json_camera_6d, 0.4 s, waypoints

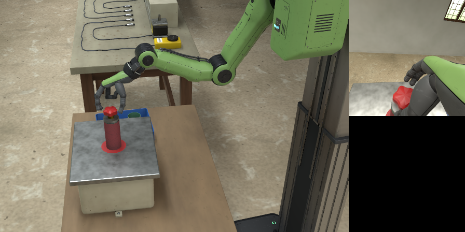R -222 -27 1546, -11 98 18, -96 -16 24, 63, tips 15 8 124, 24 86 126, 6 86 126, -10 40 66. Base. Camera 1170, 0 -84 -55
{"arm": {"position": [-0.222, -0.027, 1.546], "rotation": [-0.267, 0.141, -0.953, -0.957, -0.157, 0.245], "gripper": 0.063, "thumb": [0.015, 0.008, 0.124], "index": [0.024, 0.086, 0.126], "middle": [0.006, 0.086, 0.126], "ring": [-0.010, 0.040, 0.066]}, "base": [0.000, 0.000, 0.000]}

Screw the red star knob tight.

{"arm": {"position": [-0.215, -0.075, 1.516], "rotation": [0.018, 0.394, -0.919, -0.999, -0.028, -0.031], "gripper": 0.071, "thumb": [0.015, 0.004, 0.124], "index": [0.024, 0.090, 0.125], "middle": [0.006, 0.090, 0.126], "ring": [-0.010, 0.040, 0.066]}, "base": [0.000, 0.000, 0.001]}
